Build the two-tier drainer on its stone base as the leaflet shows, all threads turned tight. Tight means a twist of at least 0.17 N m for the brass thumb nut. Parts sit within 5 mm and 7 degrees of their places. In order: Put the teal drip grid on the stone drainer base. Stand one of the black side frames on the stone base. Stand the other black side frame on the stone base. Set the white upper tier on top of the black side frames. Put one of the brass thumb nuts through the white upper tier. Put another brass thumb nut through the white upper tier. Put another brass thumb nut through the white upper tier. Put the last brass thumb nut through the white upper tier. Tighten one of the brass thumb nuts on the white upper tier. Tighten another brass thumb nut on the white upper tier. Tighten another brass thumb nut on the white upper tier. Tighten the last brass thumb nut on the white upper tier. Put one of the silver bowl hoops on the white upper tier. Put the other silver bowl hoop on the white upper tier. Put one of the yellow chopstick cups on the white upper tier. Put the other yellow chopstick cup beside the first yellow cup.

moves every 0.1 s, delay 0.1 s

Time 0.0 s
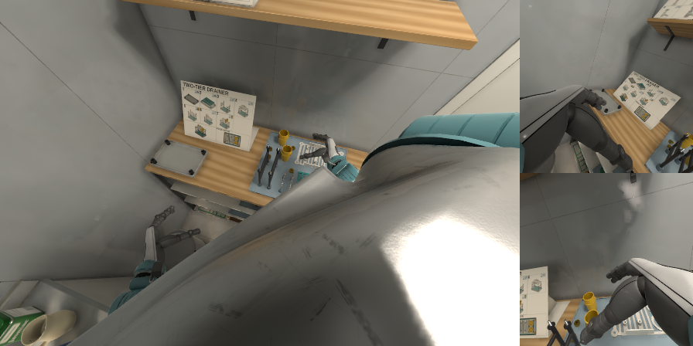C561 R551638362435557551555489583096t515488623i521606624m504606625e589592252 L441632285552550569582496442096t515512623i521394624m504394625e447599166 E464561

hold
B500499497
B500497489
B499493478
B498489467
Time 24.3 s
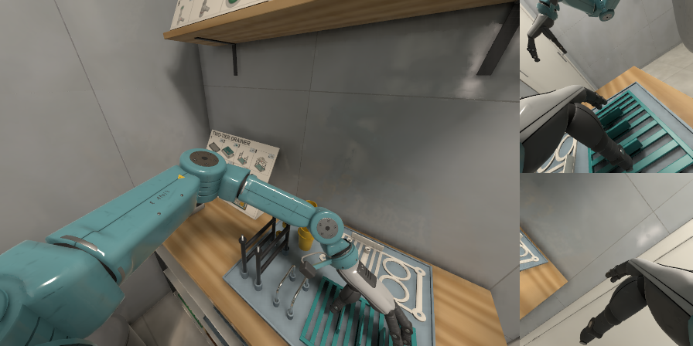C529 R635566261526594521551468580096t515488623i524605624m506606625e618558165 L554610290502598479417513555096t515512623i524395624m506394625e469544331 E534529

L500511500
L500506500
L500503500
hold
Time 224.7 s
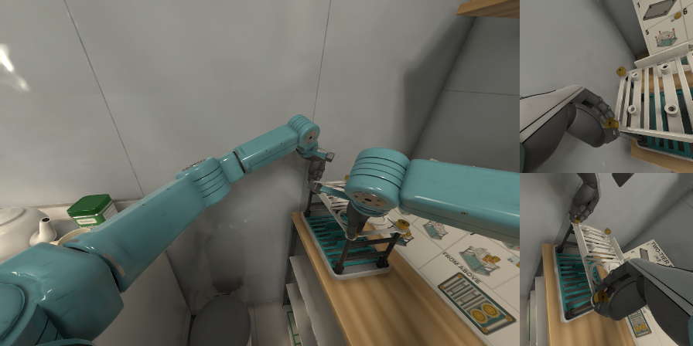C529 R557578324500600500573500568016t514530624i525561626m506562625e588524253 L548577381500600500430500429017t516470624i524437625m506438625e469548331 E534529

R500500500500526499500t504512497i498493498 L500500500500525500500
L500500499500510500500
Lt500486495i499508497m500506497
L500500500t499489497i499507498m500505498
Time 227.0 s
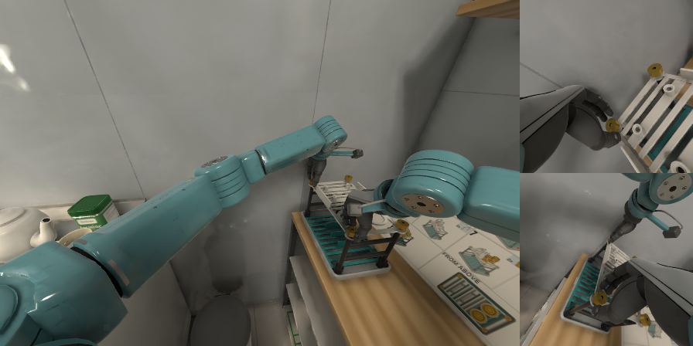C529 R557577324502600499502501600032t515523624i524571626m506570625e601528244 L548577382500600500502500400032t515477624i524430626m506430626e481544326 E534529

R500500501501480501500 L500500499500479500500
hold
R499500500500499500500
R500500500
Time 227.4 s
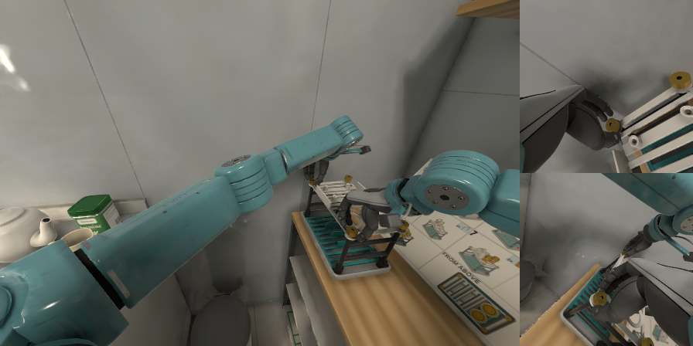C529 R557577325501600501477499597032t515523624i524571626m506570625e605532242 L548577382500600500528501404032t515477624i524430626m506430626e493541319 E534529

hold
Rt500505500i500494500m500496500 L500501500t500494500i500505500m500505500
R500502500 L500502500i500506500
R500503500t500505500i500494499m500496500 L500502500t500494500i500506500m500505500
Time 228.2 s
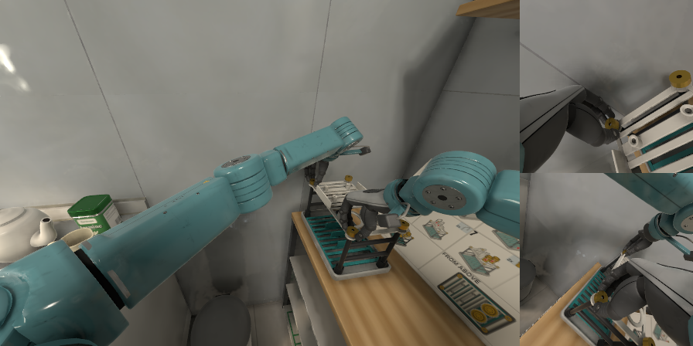C529 R557578325501600500477501597020t515528625i524563625m506564625e604532242 L548578382500600500528500404019t515471625i524437626m506437626e493541319 E534529

Rt500503499i500497499m501500500 Lt501486495i499506497m500505497
R500500500500504500500t501511498i499493499m500498499 L500500500500504500500t501484495i499506498
R500500500500513500500t501514497i499492499m500497499e496492503 L500500500500513500500t500487496
R499500500500523499500t501513497m499495498 L500500500500524500500i498507498
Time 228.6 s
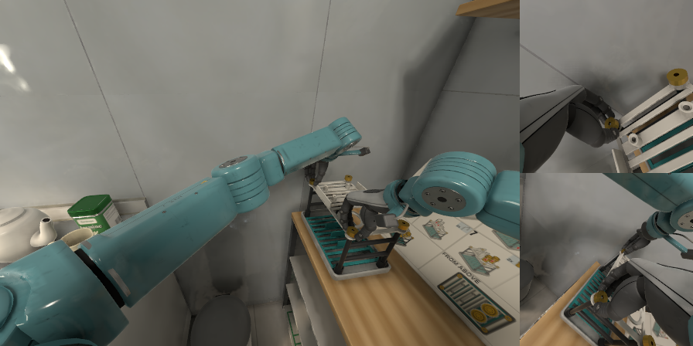C529 R557578325500600500482500598018t515529624i524562625m506563625e604532242 L548578382499600500523501403017t516469624i524437625m506438625e491542320 E534529

R500500500500534500500t501513497i499492498 L500500501500534500500m500506498
R500500500500540500500t503513496m500494497 L500500500499540500500t501487497e462508518
R500500500500542500500e476487518 L500500500499542500500t501485496i499508498
R500500501501543500500i498492497 L500500500499542500500t501483495i499509497m500507497
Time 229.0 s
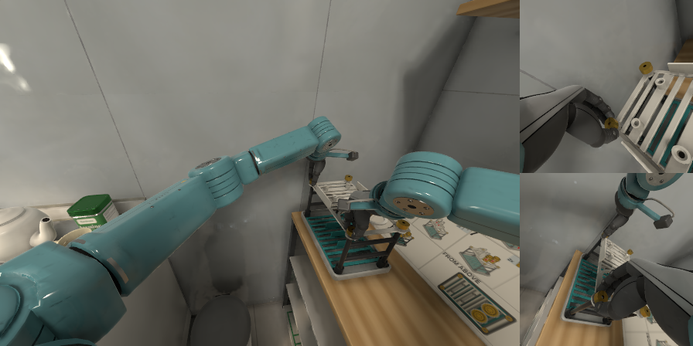C529 R557577324501600499532500595016t514530624i524562626m506562625e599527246 L548578381499600500473500404017t515470624i524438625m506438625e478546328 E534529

R500500501501543500500t504514496 L500500500500543500500t501482494m500508497
R500500500500543500500t504516495i498491497m500494498 L500500500500543500500
R500500500500543500500t504518495i498491497m500493498e464498521 L500500501499543500500i498509497
R500500500500536499500 L500499501500536500500
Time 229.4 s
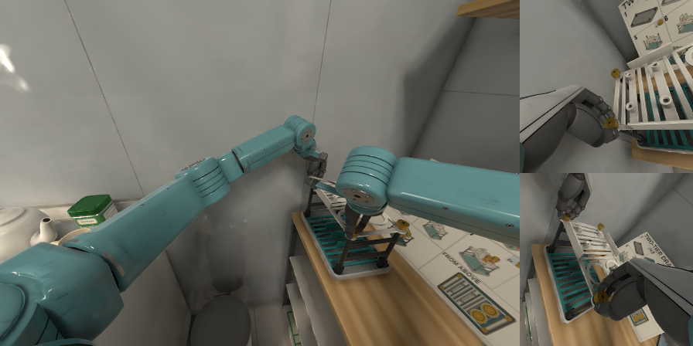C529 R557578325500600500577500564016t514530624i524561625m506562624e587525254 L548578381499600501427500432016t515469624i524438625m506438625e469548331 E534529

R500500500500520499500m499493497 L500499500501520499500
Rt505518495 L500500499500507500500
hold
hold
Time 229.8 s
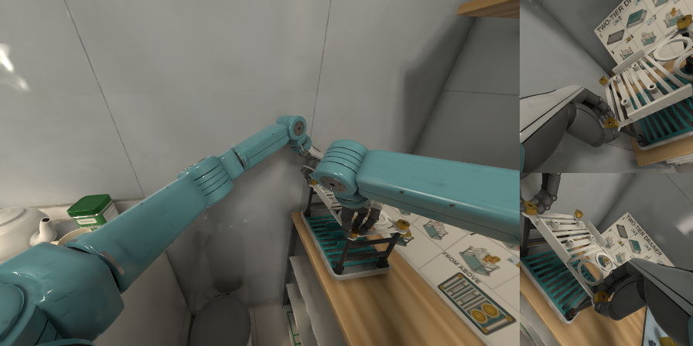C529 R557578324501600500594499535016t514530624i524561625m506562625e578525259 L548578381500600500408500460016t515469624i524438625m506438625e471547330 E534529

Rt503511497i499494498m500496498 Lt501490497i499506498m500505498
Rt500502500i500499500m500499500 L500499500500499500500t500498500i500501500m500501500
R500499500500498500500t500499500i500501500m500501500 L500498500500497500500t500501500i500499500m500499500
R500498500500495500500t500499500i500502500m500502500 L500498500500495500500t500501500i500498500m500498500
R500498500500488500500t500499500i500502500m500502500 L500498500500488500500t500501500i500498500m500498500
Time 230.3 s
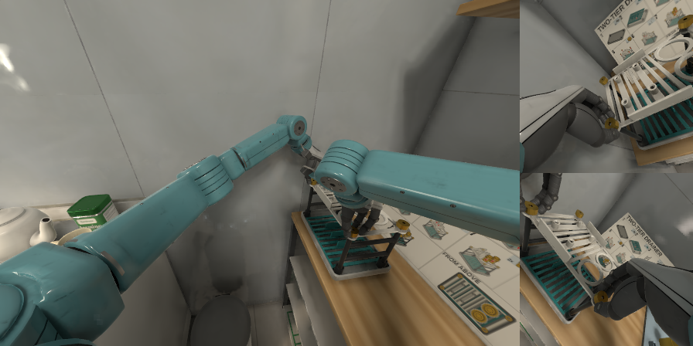C529 R557577324501600500593499537018t513529625i524562626m506562625e579525259 L548577381500600500409500459019t515471625i524437626m506437626e471547330 E534529

R500498500500479500500t500498500i500503500m500503500 L500499500500479500500t500502500i500497500m500497500
R500499500500464501500t500494499i500507500m500507500 L500500500500464501500t500506500i500494500m500494500
R501500500499451501500t501494499e540501475 L500501500500451501500t500505500
R501501500499445500500t501497500m501504500 L501500499501445500500
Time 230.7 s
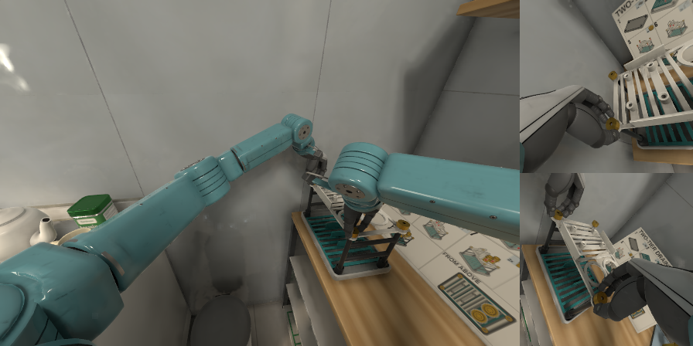C529 R557577325501600500577500564025t513526625i524566626m506566625e587524254 L548577382499600500426499432025t515473625i524433625m506433626e470548330 E534529

R500500500500444500500i499502500e536509473 L501499500501445499500
R500500500500449501500t501501500 L500499501501449499500
R500499500500454501500 L501500500500453500500
R500500500500464501500 L501500499500463500500
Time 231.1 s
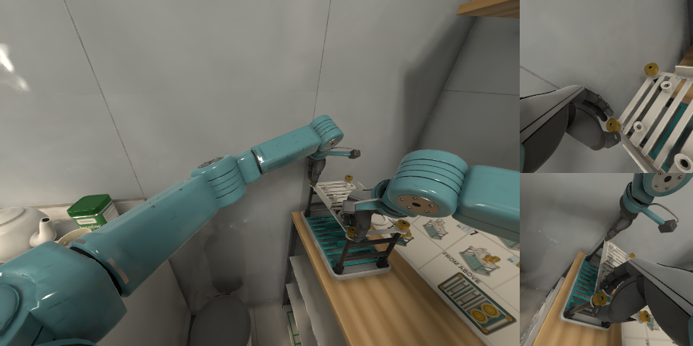C529 R556577324501600499509501600032t514523624i524571626m507570625e601528244 L548577382500600500495500400032t515477624i524430625m506430625e481545326 E534529

R501500500501481500500 L500500499500481500500i499500500
hold
hold
hold
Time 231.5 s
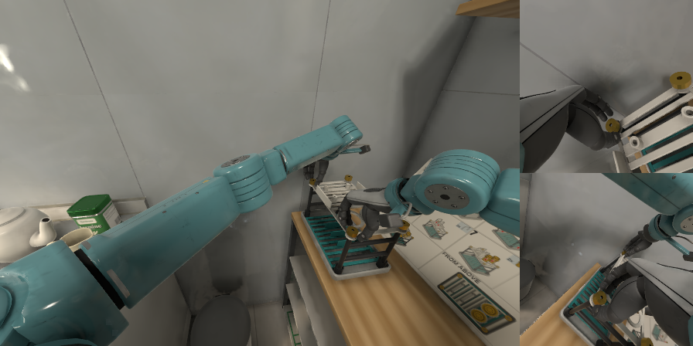C529 R557577324501600500476500597032t515523624i523571626m507570625e604532241 L548577382500600500528500404032t515477624i524430625m506430625e493541319 E534529

R500502500t500504500i500494500m500496500 L500502499t500494500i500505500m500505500
R500503500 L500502500
Rm500496500 L500502500i500505500m500505500
R500500500500501500500t500503500i500494499m500496500 Li500505500m500506500
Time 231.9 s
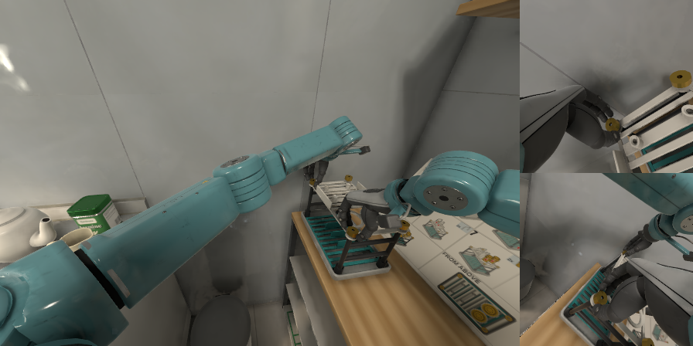C529 R557577324501600500477500597026t515526624i524567626m507568625e604532242 L548577382500600500528500404025t515473625i524433625m506433626e492541320 E534529

Rt500499500i500494500m500496500 L500501500500501500500t500501500i500505500m500505500
Rm500496500 Li500505500m500506500
Ri500501500m500496500 Li500500499m500506500
R500500500500503500500m500496500 L500500500500502500500t501498499i500501499m500501499
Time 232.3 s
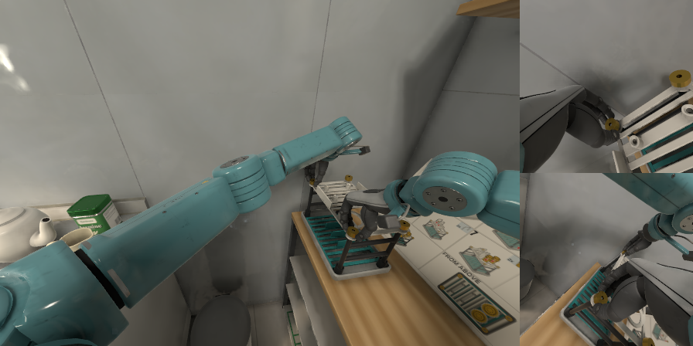C529 R557577324501600500478500597021t515526624i524561626m507563625e604532242 L548578382500600500527500404020t515473625i524438626m506439626e492541320 E534529

R500500500500511500500m500495500e497492501 L500500500500510500500t501491498i500503499m500502498
R500500500500520500500t500503500i500497500m500499500 L500500500500521500500t501487497i499506499m500504497
R500500500500530500500t501507499i500495499m499498499 L500500500500535500500t501490498i499505499m500504498
R500500500500538500500 L500500500500546501500t500490497i499506498m500505498
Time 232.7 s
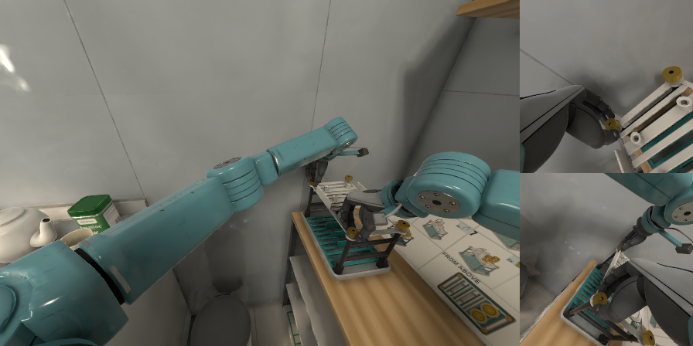C529 R557578325501600500488500599022t515525624i524563625m507560626e603530242 L548578382500600500517500402018t515472624i524438625m506440625e487544323 E534529

R499500500500542500500t501507499i499496499m500498498e478487517 L500500500500552500500t500489497
R499500500500542500500t501507498i499496499m500497498 L500500500499553500500t500487497i499507498m500506498e469505511
R500500500501542500500t502508498i499495499m500496498 L499500500499552500500t500486496i499508498
R500500500501540500500t503510497i499494498m500495498 L500499500500549500500
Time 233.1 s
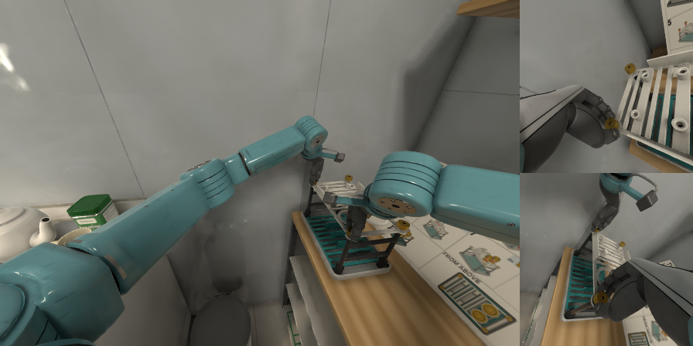C529 R557577324501600499548500587018t514528624i524561625m506560625e595525249 L548578382499600500444500417017t516471624i524438625m506440625e471548330 E534529

R500500500500526500500t503512497 L500500499500532499500t498487496m499507497
R499500500500510500500i499493498m500495498 L500500499500513499500i498509497
R499499500500502500500i499494498
hold
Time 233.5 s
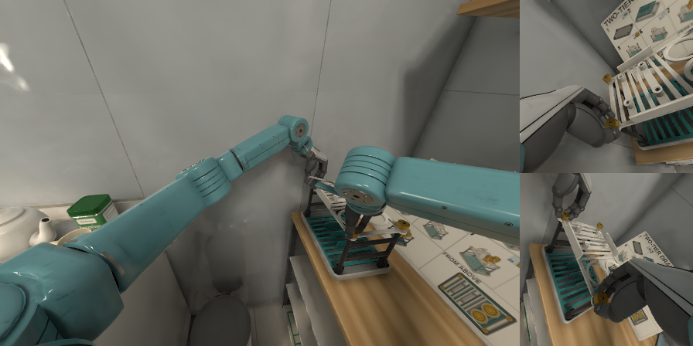C529 R557578324501600500578499563017t514528624i524560625m506560625e587524254 L548578382500600501412501452016t517470624i524438626m506440625e470548330 E534529

Rt503510498i499495498 Lt497490497i499507498m500505498
Rt501504499i499498499m500498499 L500499499500500501500t499496499i500503499m500502499
R500499500500499500500t500499500i500501500m500501500 Lt500501500i500499500m500499500
R500499500500498500500t500499500i500501500 L500499500500498501500t500501500i500499500
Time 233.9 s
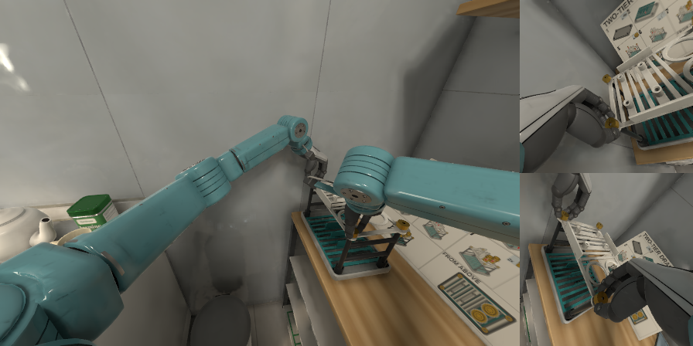C529 R557578324501600500578499563017t514528624i524560625m506560625e586524255 L548578382500600500412501452016t517470624i524438626m505440625e470548330 E534529

R500498500500496500500t500498500i500502500m500502500 L500498500500496500500t500502500i500498500m500498500
R500498500500489500500t500498500i500502500m500502500 L500498499500489500500t500502500i500498500m500498500
R500499500500480500500t501495500i500506500m500507500e515499490 L499499500500480500500t500505500i500494500m500494500
R500500500499470500500t501494500i500509500m500508500 L500500500500467500500t499506500i500493500m501490500
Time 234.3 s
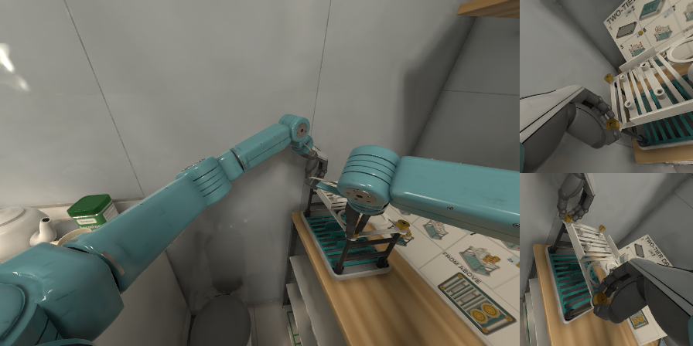C529 R557577325501600500575499567021t513526624i524562625m507562625e588524253 L548577382500600500415500448021t518473624i524436626m505438626e470548330 E534529

R500500499499463500500t502497500m500507500 L500500500500455500500t498504500
R500500499500460501500t501500500e527508480 L501500500500449500500m501496500
R501500500500459501500 L501500500500448500500
R501500500500462500500 L500499500501452500500t499500500
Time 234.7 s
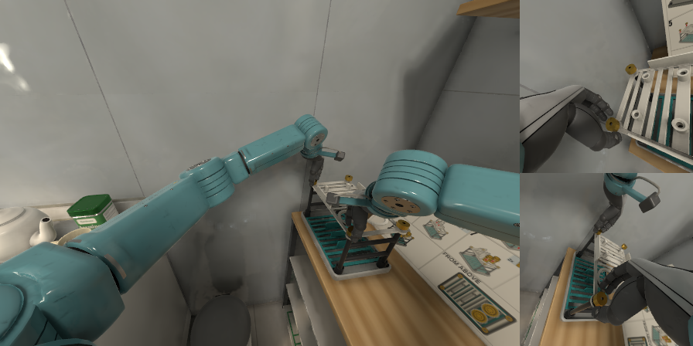C529 R556577324501600500530500595034t515521624i524571625m507571625e598526246 L548577382500600500461500408034t516478624i524429626m506428626e474547329 E534529

R500500500500466500500 L500499500501456500500
R500500500500472500500e508507493 L500500500500465500500
R501500500500485500500 L500500499500481500500
R500500500500495500500
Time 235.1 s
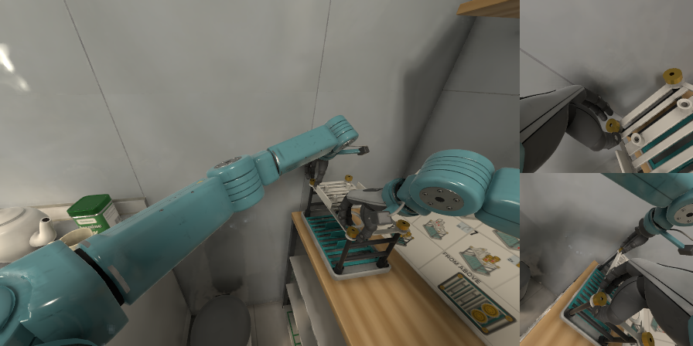C529 R556577324501600500485500599034t515522624i524571625m507571625e604530242 L548577382500600500518500402034t515478624i524429626m506429626e491542321 E534529

L499501500500499501500
hold
hold
hold
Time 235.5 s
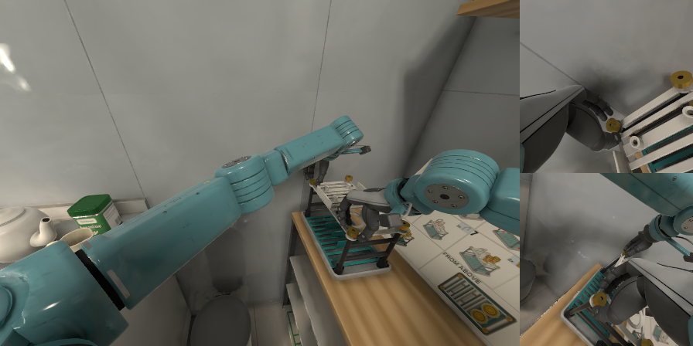C529 R556577325501600500476500597034t515522624i524571625m507571625e604531241 L548577381499600500529500404034t515478624i524429626m506429626e493541319 E534529

R500501500t500504500i500496500m500496500 L500501501t500496500i499506500m500505500
R500502500 L501502501
R501502500500501500500t500504500i500495500m500496500 L501502500500501500500t500496500i500506500m500506500
R500501500t500504500i500495500m500495500 Lt500496500i500506499m500506499
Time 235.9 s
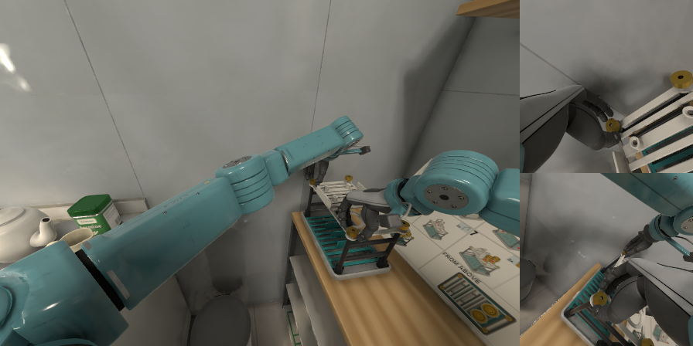C529 R557577324501600500476500597029t515525624i524568625m507568625e604531241 L548577382499600500529500404028t515475624i524433626m506432626e494541319 E534529

Ri500495500 Li500506500m500506500
Rt500503500i500495500m500495500 Lt500496500i500506500m500505500
R500500500500501500500t500498500i500495500m500495500 L500500500500501500500t499500500i500501500m500501500
R500500500500502500500i499500500m500495500 L500500500500502500500t500491498i499504498m500504498
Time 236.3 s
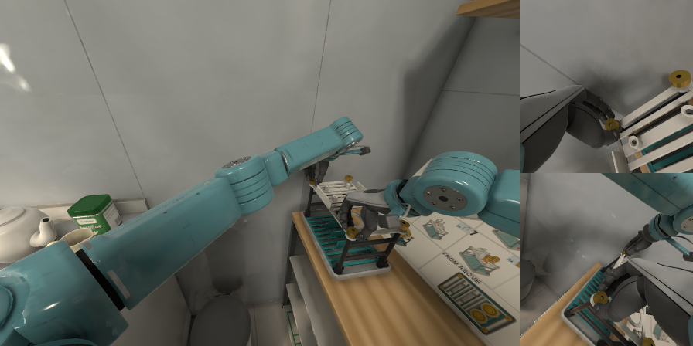C529 R557577324501600500477500597021t515527624i524563625m507563625e604531242 L548578382499600500528500404019t516472624i524438626m506438626e493541319 E534529

R500500500500507500500t501500500i499499500m499500500 L500500500500506500500t501481494i498508497m499508496
R500500500500512500500t501511498i499495498m500497498 L500500500500511500500t502474490i498512495m499511494
R500500500500514500500t502519495i499491497m499493496 L500500500500513500500t502476491e481504511
R500500500500514500500t502516496m500493497 L500500500500513499500t501476491i498513495m500512495
